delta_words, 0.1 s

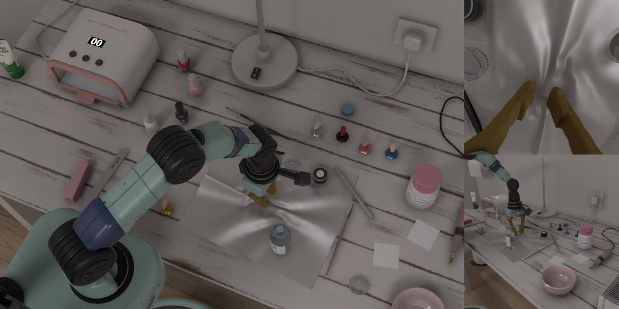R -53 1212 544, 0 100 0, -52 0 -85, 17. Camera 1995, -9 88 47, 99 10 0

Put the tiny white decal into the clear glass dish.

R left 2 up 2 near 4 tipaway 0
